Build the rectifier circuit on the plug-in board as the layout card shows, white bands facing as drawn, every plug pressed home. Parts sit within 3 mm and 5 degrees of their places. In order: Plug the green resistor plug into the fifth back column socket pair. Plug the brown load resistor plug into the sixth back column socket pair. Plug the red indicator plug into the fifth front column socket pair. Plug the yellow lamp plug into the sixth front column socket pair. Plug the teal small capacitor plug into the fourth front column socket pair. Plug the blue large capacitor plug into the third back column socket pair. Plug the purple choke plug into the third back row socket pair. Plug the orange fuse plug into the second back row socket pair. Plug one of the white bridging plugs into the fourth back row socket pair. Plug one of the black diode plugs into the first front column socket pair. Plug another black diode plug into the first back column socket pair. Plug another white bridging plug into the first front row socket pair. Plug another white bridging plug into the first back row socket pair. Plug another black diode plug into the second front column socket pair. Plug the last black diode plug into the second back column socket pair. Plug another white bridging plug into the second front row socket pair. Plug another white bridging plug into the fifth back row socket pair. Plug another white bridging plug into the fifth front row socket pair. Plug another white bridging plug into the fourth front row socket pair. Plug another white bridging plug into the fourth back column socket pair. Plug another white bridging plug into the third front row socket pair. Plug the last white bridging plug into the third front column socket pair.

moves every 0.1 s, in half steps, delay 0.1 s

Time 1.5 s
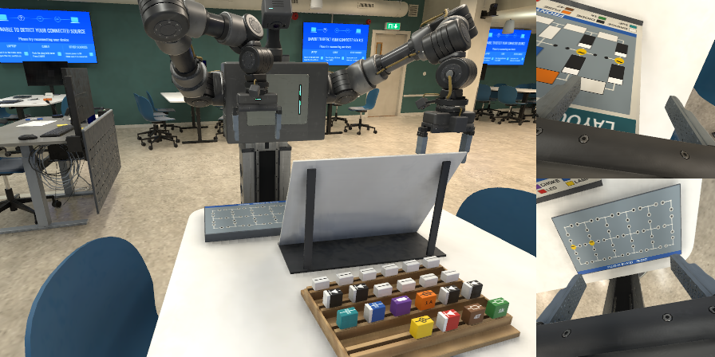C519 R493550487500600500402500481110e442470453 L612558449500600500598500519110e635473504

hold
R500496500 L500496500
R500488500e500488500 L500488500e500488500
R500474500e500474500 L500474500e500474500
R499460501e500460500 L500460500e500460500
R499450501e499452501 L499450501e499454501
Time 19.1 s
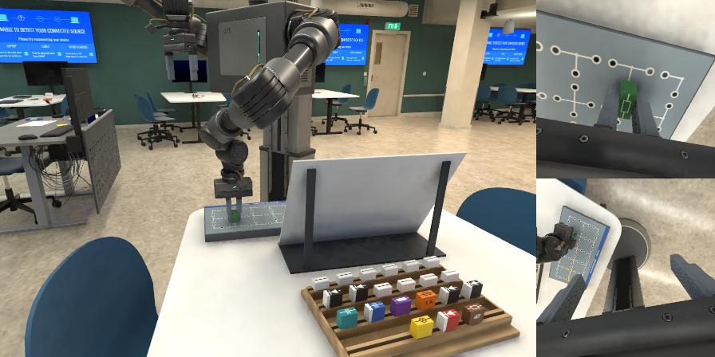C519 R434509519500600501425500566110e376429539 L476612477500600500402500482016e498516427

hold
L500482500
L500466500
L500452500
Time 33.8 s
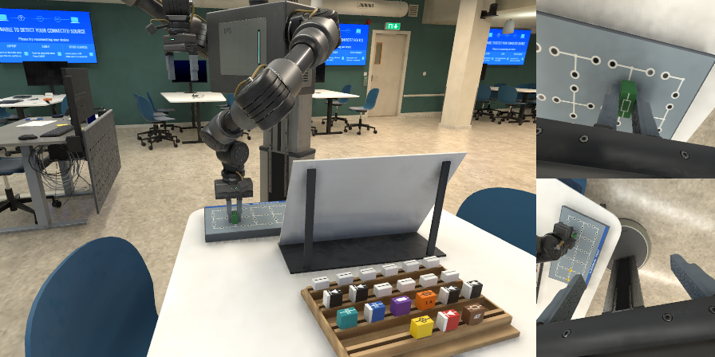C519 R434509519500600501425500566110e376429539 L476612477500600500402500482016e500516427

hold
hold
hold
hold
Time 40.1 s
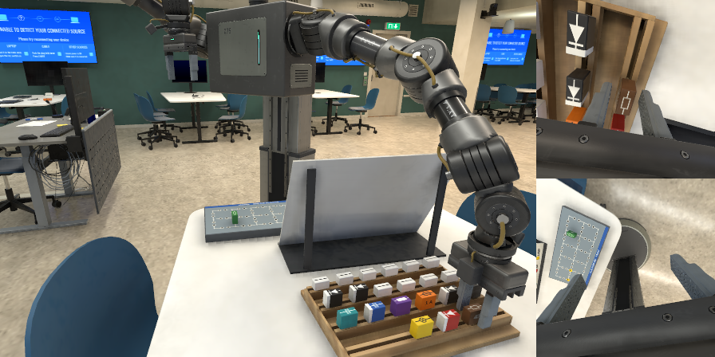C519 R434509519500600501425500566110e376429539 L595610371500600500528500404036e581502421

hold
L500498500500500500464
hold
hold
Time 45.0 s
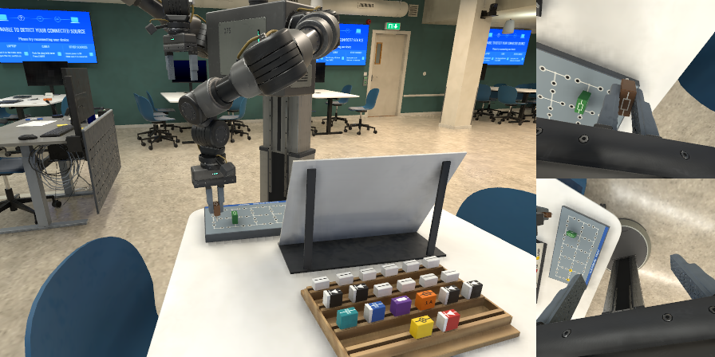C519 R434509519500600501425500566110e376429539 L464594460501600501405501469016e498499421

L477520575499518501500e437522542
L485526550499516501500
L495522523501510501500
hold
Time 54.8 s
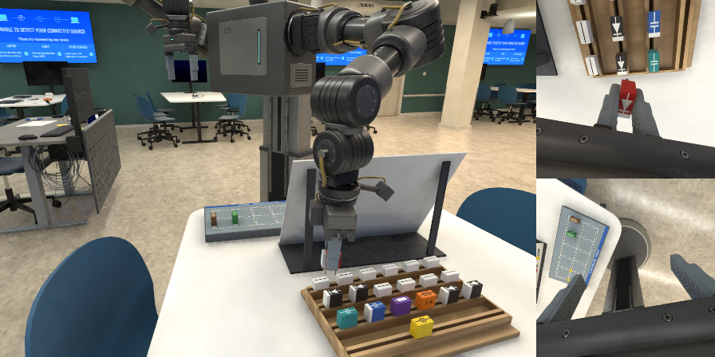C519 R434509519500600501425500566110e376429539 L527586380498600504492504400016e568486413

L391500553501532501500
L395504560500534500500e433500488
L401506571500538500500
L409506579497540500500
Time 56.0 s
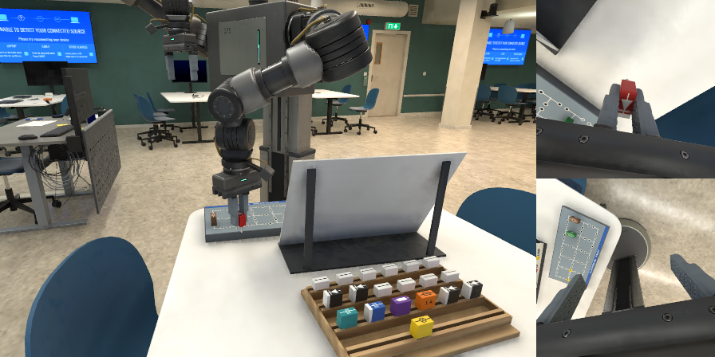C519 R434509519500600501425500566110e376429539 L483590431500600500425500434016e533491409

L481506621500530500500
L482506622499528501500e407524524
L482504622499526501500e394524534
L482506622500524500500e378508543
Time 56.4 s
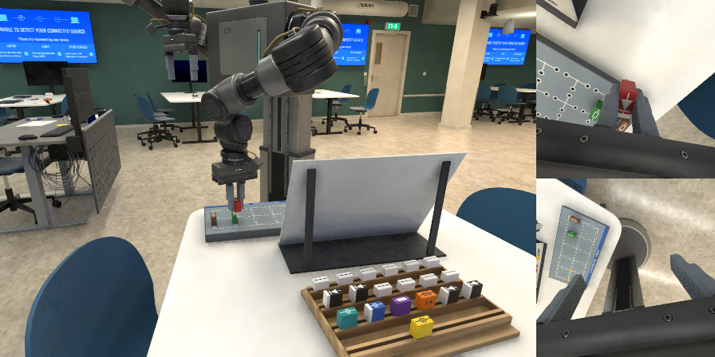C519 R434509519500600501425500566110e376429539 L479591455499600499413499450016e518496413

L482508622501524499500e371512559
L479510619500526500500e371518570
L481516612501526499500e378516580
L482520602501524499500e392516582
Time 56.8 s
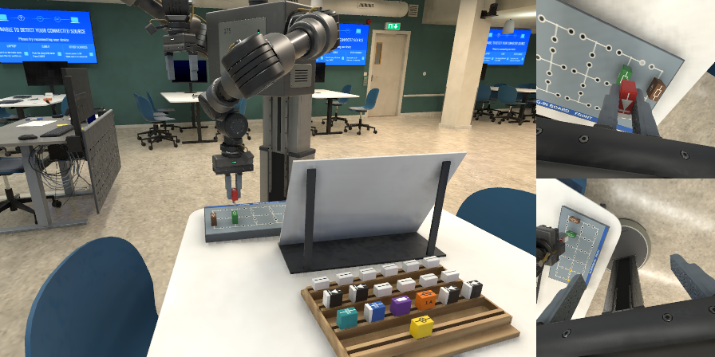C519 R434509519500600501425500566110e376429539 L475593479499600499406499466016e494500423

L486526572501522499500
L489528548500520500500
L496520521500514500500
L500508506
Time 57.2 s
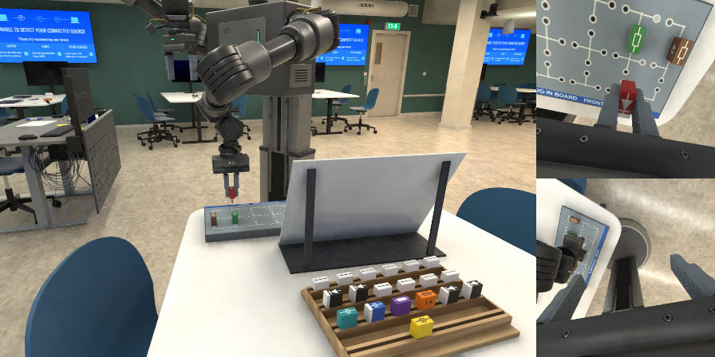C519 R434509519500600500425500566110e376429539 L472598493500600500402500480016e478504436

hold
L500500500
hold
hold
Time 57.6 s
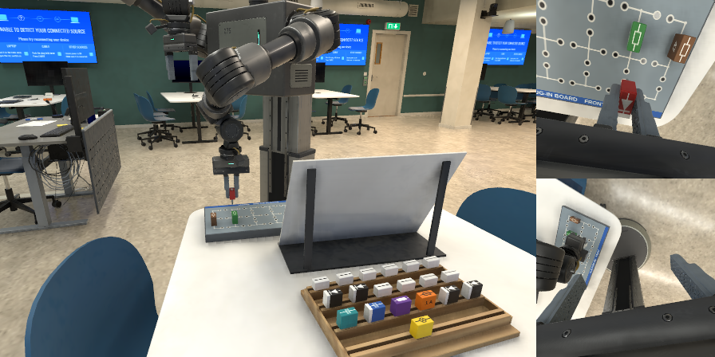C519 R434509519500600501425500566110e376429539 L473598493500600500402500481016e478505437

L500518500
L501536499
L503550500500498500500
L501552499
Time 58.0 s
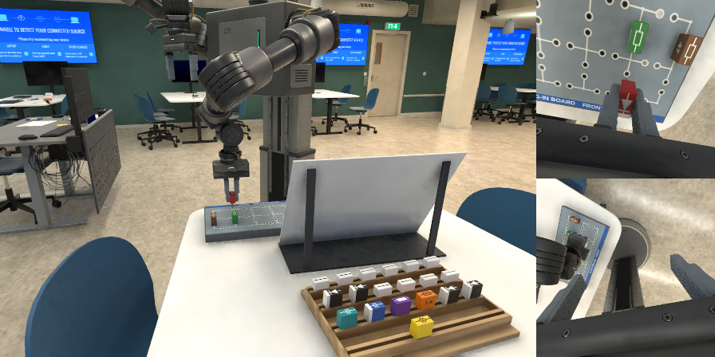C519 R434509519500600501425500566110e376429539 L473603493501600500402500482016e479508437

L500546500
L500536500
L500528500
L500522500
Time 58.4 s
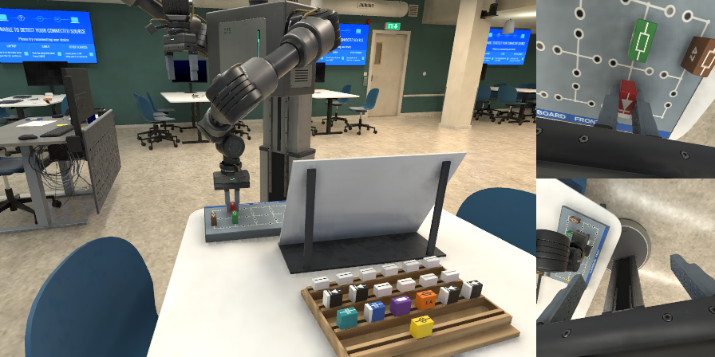C519 R434509519500600501425500566110e376429539 L473612493500600500402500481016e483516438

L500518500
L500522500
hold
L500518500
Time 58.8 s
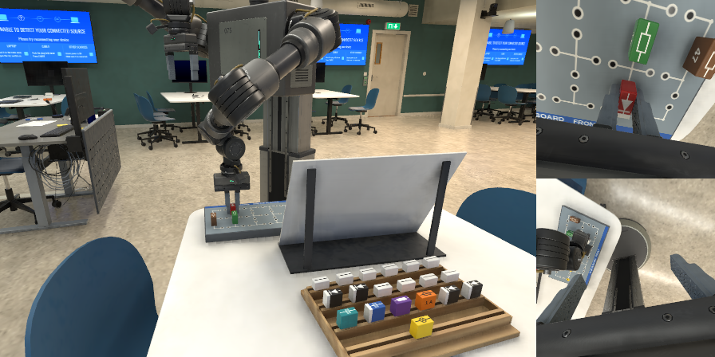C519 R434509520500600500425500566110e376429539 L473612493500600500402500481017e483516438

L500506500
L500496500
L500494500
hold
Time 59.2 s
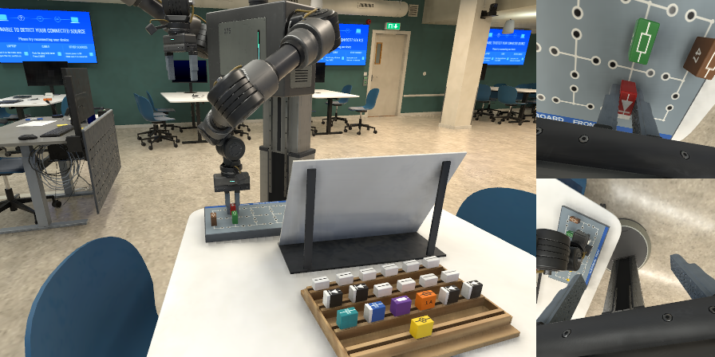C519 R434509519500600501425500566110e376429539 L473613493500600500402500481016e483517438

hold
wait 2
L500494500500500500520
hold
hold
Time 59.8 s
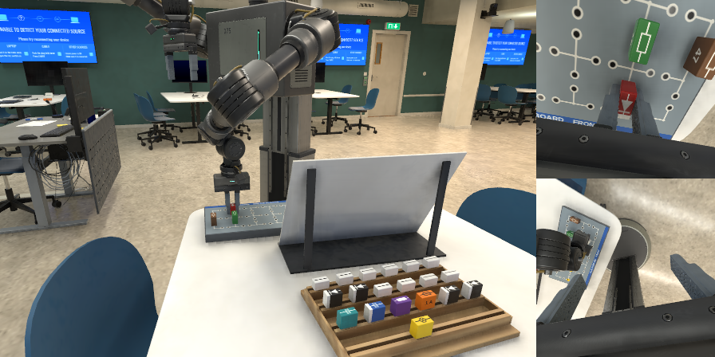C519 R434509519500600501425500566110e376429539 L473613493500600500402500481016e483517438

hold
hold
hold
L501486499
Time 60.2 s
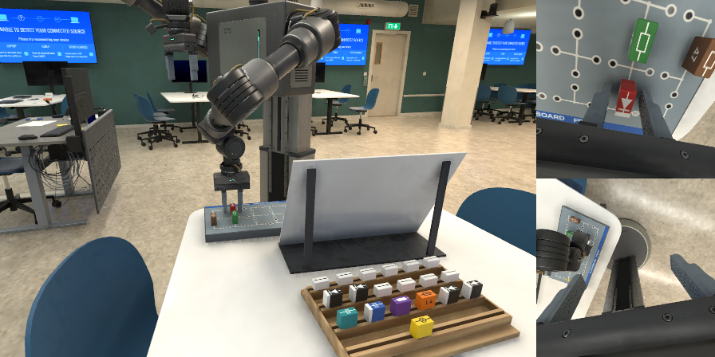C519 R434509519500600501425500566110e376429539 L473612493500600500402500481036e483516438

L501460496500496500500e487466490
L507442473500490500500e500446472
L513442438500482500500
L521456406500476500500
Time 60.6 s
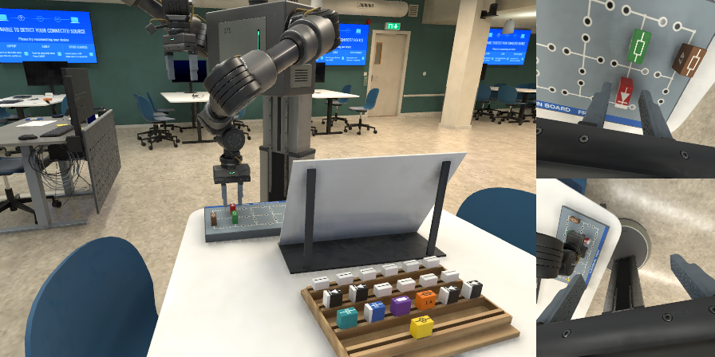C519 R434509520500600500425500566110e376429539 L474602487500600500403500475036e484507432

L524470389500474500500
L522482385500472500500
L519488382500472500500
L518494384500472500500
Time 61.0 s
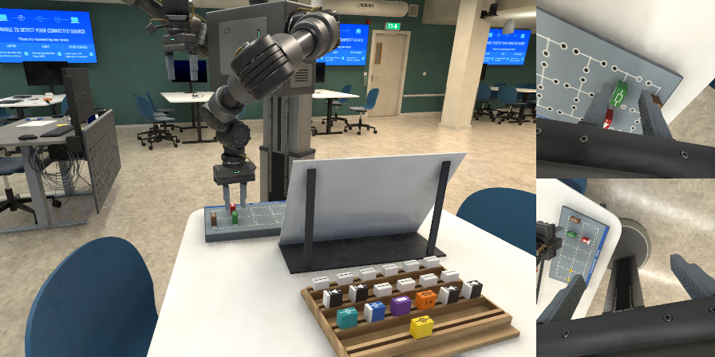C519 R434509519500600501425500566110e376429539 L478598467500600500409500459036e498500421

L518498384500472500500e594468460
L518500384500470500500e586470469
L518502384500470500500e575474478
L519502382501468499500
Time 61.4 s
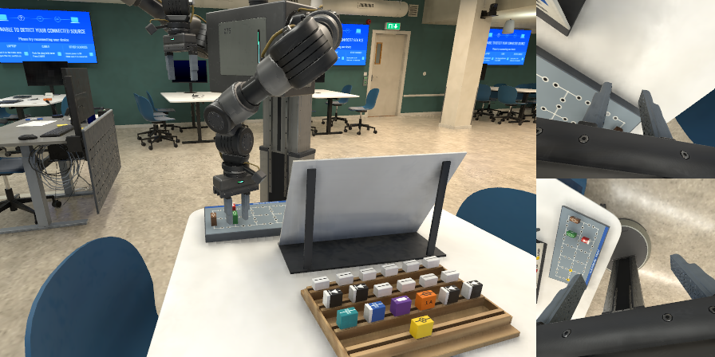C519 R434509519500600500425500566110e376429539 L482598441500600500420500439036e521493411

L522504385500468497500
L526504384500464497500
L532504386500464497500
L544504392501462499500
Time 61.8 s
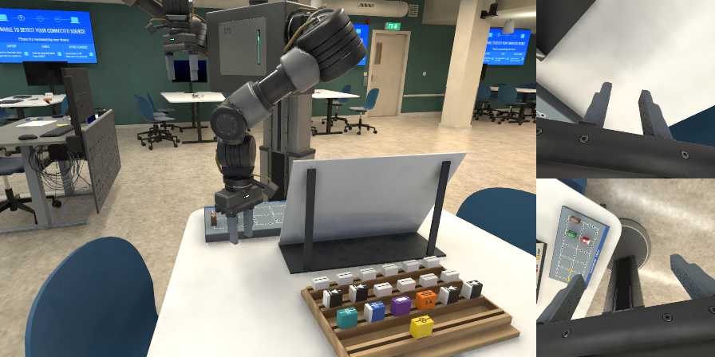C519 R434509519500600500425500566110e376429539 L486598421502600501434502425036e530491410

L555502394501462499500e548492496
L566500403501462499500e549492498
L575498411500462500500e554492499
L586496422500464500500
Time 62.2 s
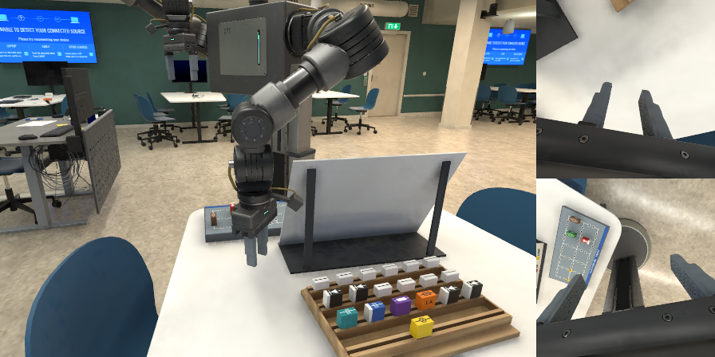C519 R434509519500600501425500566110e376429539 L497599401503600503456504410036e539490409

L594496429499466499500
L599494435499468499500
L602494440500472500500
L605494446499474501500
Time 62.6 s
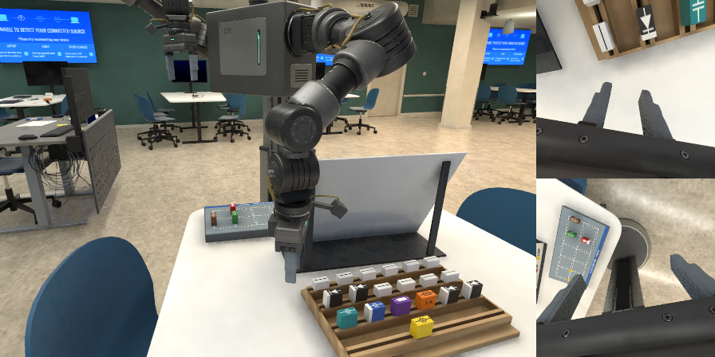C519 R434509519500600501425500566110e376429539 L516598386502600503478504402036e552489410

L605494449497474500500
L607496450497474500500e553496512
L608496452497474500500e544492512
L610498453497474500500
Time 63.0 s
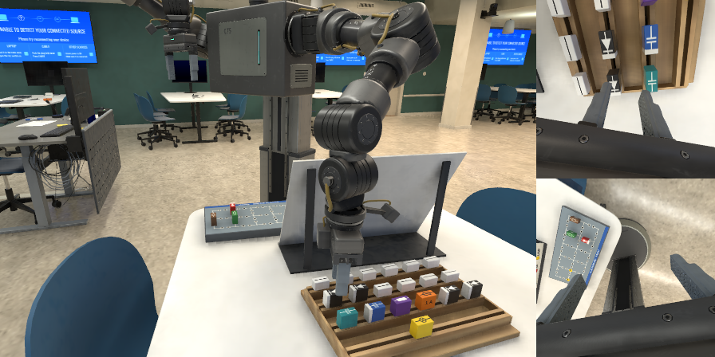C519 R434509519500600501425500566110e376429539 L537597376501600503496503400036e564488412

L608500454497474500500
L607506456497474500500
L594510460497474500500
L579516468497476500500
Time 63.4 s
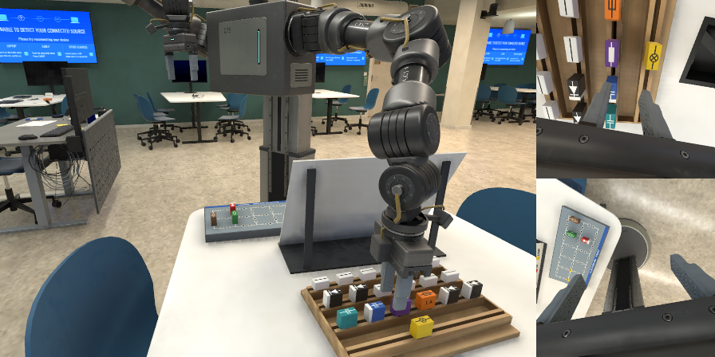C519 R434509519500600501425500566110e376429539 L558598367500600501514501401036e571489414

L555520478497478500500
L528518488497484500500
L511510494
hold
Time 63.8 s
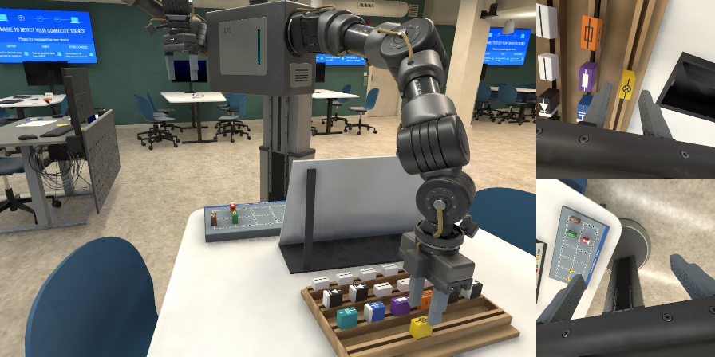C519 R434509519500600501425500566110e376429539 L568601363500600500527500404036e570495415

L500498500500500500500
hold
hold
L497520500
L496540499
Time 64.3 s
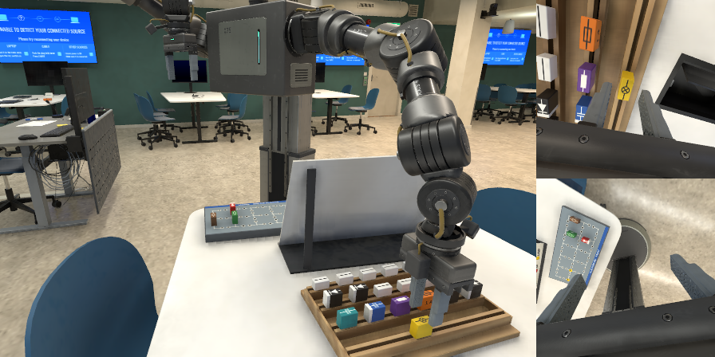C519 R434509519500600501425500566110e376429539 L568601363500600500528500404036e570495415

L497550500
L499544499
L500526500
hold
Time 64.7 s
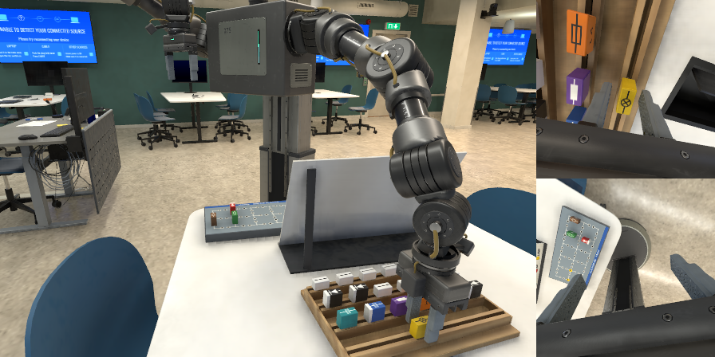C519 R434509519500600501425500566110e376429539 L568610363500600500527500404036e565502415

hold
L499498501500500500464
hold
hold
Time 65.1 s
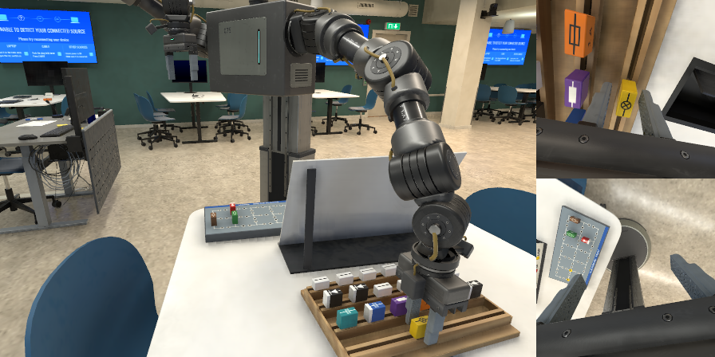C519 R434509519500600501425500566110e376429539 L568611363500600500527500404036e564504416

L500500500
hold
hold
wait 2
L500470500
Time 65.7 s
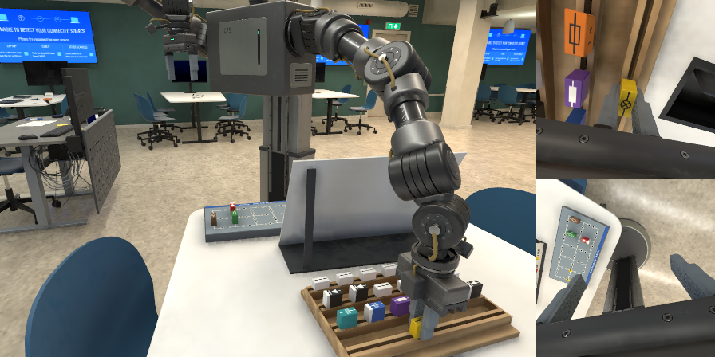C519 R434509519500600501425500566110e376429539 L568611363500600500527500404016e564504415

L494442503500504500500
L468420513500514500500
L437422528500526500500e540420497
L410436538500532500500
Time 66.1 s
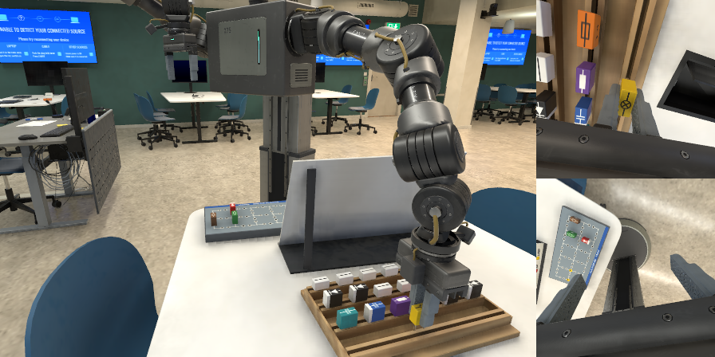C519 R434509519500600501425500566110e376429539 L566602364500600500524500403016e570495415

L397458543500536500500
L386476543500538500500
L385486541500540500500
L385494544503540500500
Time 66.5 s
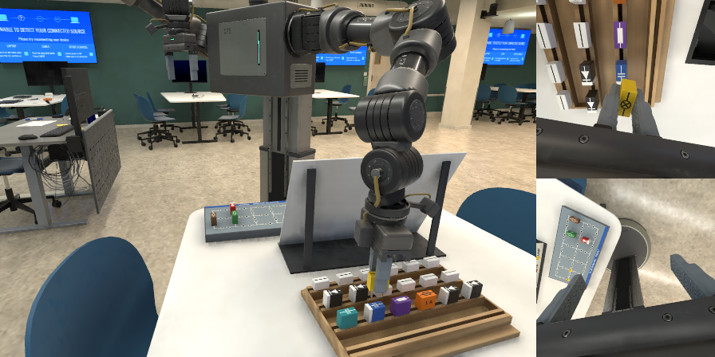C519 R434509519500600501425500566110e376429539 L546592371500600499500499400016e572485414

L385498547503540500500e440496481
L386502551501540499500e432496481
L388504553500540500500e430498483
L391506558501540499500e429504487
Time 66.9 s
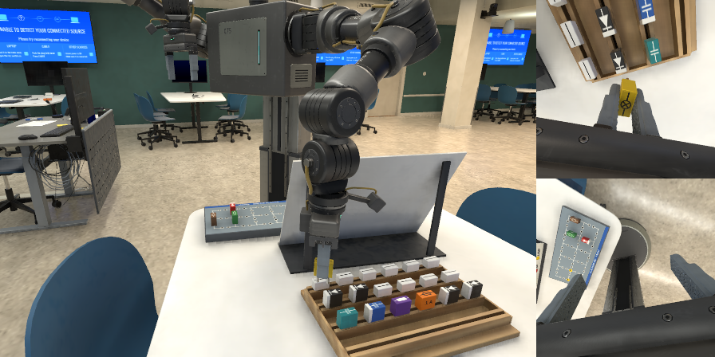C519 R434509519500600501425500566110e376429539 L521591382501600500470500405016e558484410

L395508563503542500500e425506488
L399506570501542499500
L406506576501538499500
L414504586501536499500
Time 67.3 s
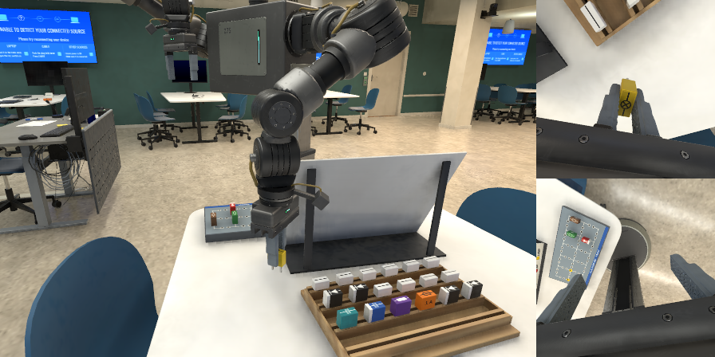C519 R434509519500600501425500566110e376429539 L503593393501600500447501415016e547485409

L422504592501534499500
L432502599501532499500e431502503
L437500606501530499500
L444496607500526500500
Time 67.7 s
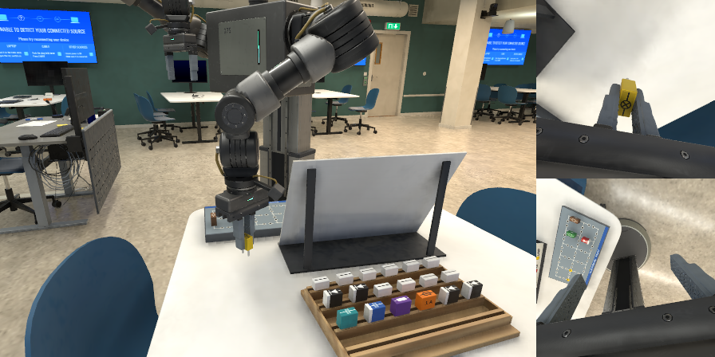C519 R434509519500600501425500566110e376429539 L487594411502600500428502431016e533486409

L445496611500524500500
L451498611500522500500
L455498612501522499500e414510523
L458496615500520500500
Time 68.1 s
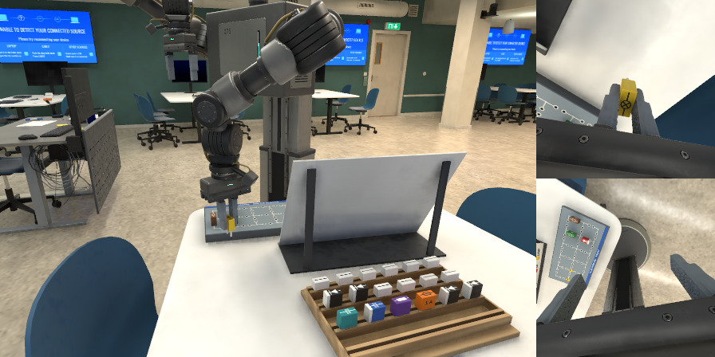C519 R434509519500600501425500566110e376429539 L476593432503600500417502444016e519488411

L458496615501520501500
L459498617501518501500
L461500618501520501500
L464502615501520501500e402518558
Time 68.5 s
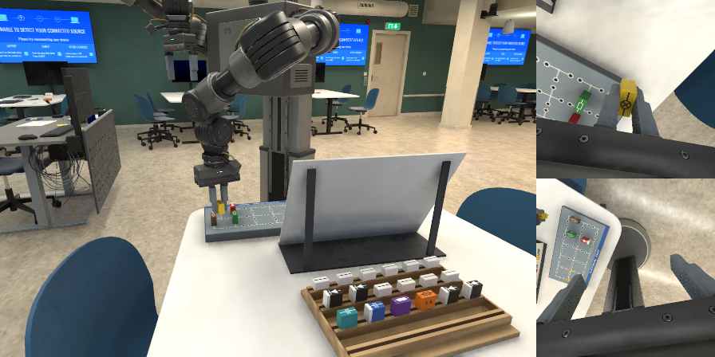C519 R434509519500600501425500566110e376429539 L467593456502600500410502456016e501491417

L464504615501520501500
L465510611501520501500
L469516601500522503500
L476522574500522503500
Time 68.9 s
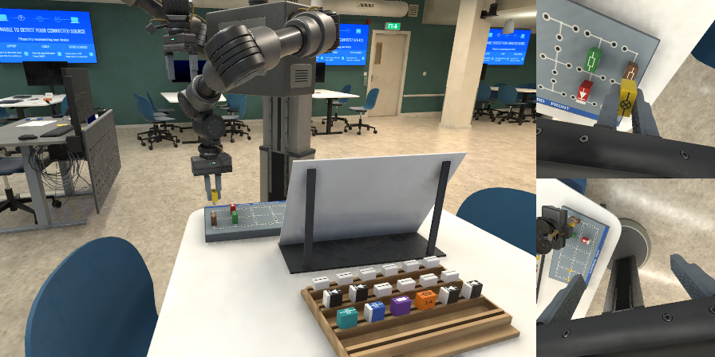C519 R434509519500600501425500566110e376429539 L460594478501600500405501469016e482496430

L487526548500518503500
L495518520500510500500
L499508507
L499500499500502500500
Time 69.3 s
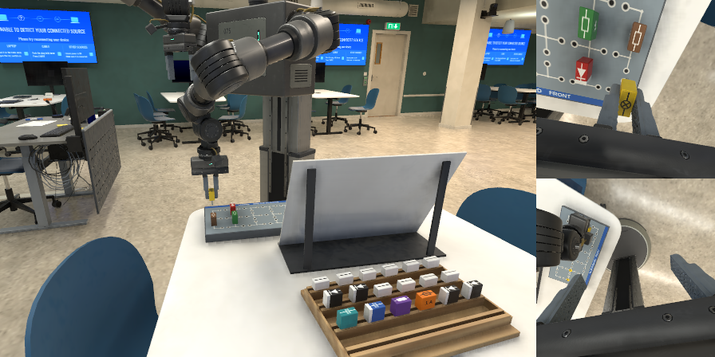C519 R434509519500600501425500566110e376429539 L457598490500600500402500480016e475501438

L500500500
hold
L501510501
L501526501
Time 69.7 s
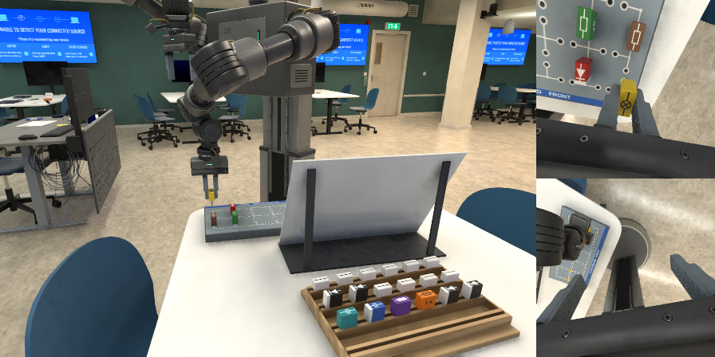C519 R434509519500600501425500566110e376429539 L457598490500600500402500481016e474501438

L501544501
L501552501
L501552501
L503542500
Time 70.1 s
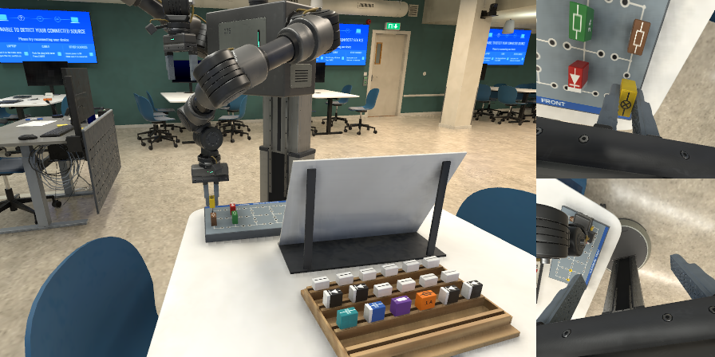C519 R434509519500600501425500566110e376429539 L457607490501600500402501481016e476509440

L500532500
L500524500e501510504
L500518500
L500520500
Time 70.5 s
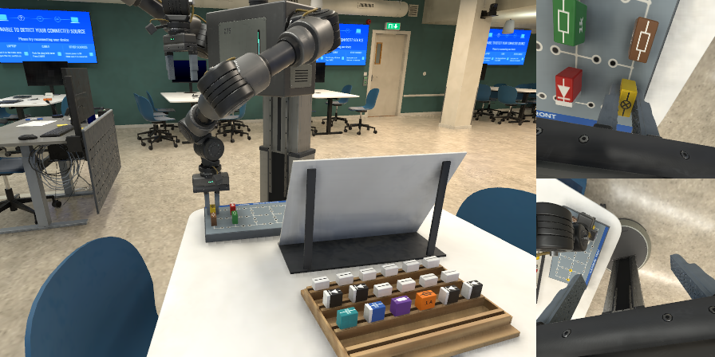C519 R434509519500600500425500566110e376429539 L457612490500600500402500481016e477512441

L500522500
L500522500500500500500
L500514500
L500500500
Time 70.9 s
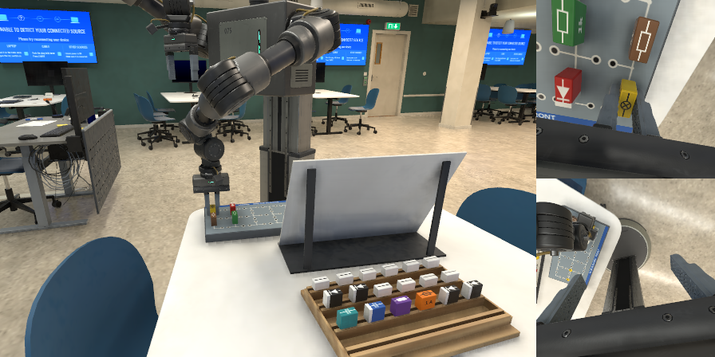C519 R434509520500600500425500566110e376429539 L457612490500600500402500481016e477511441

L500494500
hold
hold
hold
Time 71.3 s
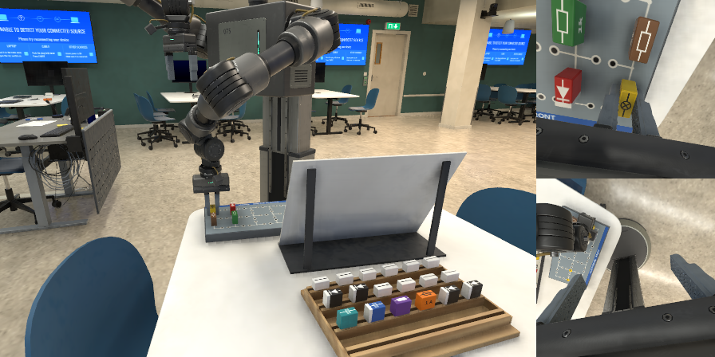C519 R434509519500600501425500566110e376429539 L457612490500600500402500481016e477512441

hold
L500494500500500500520
hold
hold
hold
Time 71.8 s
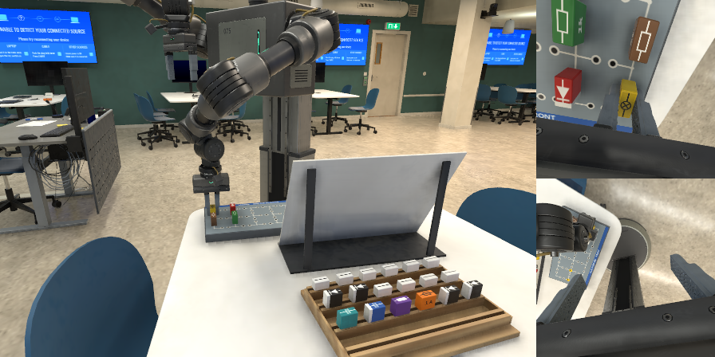C519 R434509519500600501425500566110e376429539 L457612490500600500402500481017e477512441

hold
hold
L501496499
L503474497500498500500
L504450490500494500500
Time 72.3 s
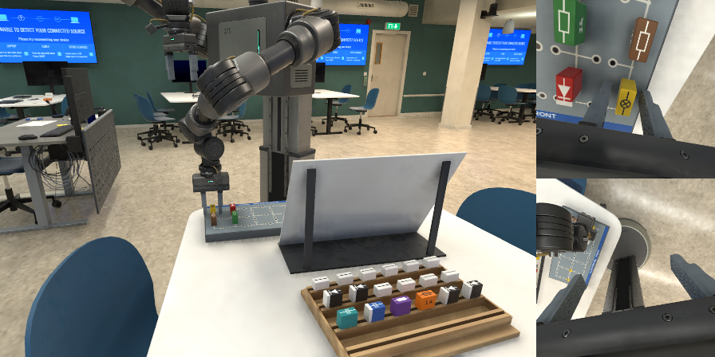C519 R434509519500600501425500566110e376429539 L457612490500600500402500481036e477511441

L514440460500484500500
L526448427500474500500
L537464402500466500500
L539478393500464500500e585464426
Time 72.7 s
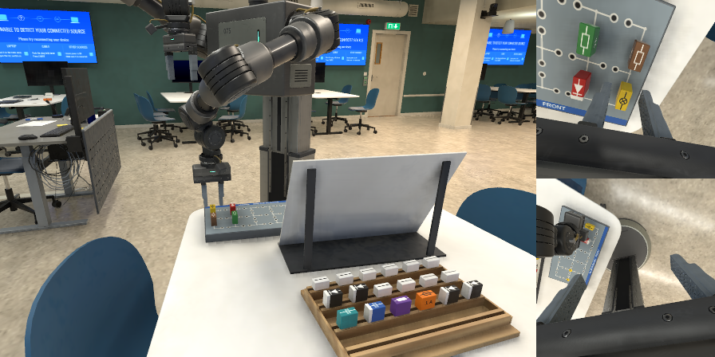C519 R434509520500600500425500566110e376429539 L460601483500600500404500472036e481503433

L541490389500464500500e592470433
L539496390500466500500e595474442
L538500392500466500500e595480450
L538500389500464500500e594480457
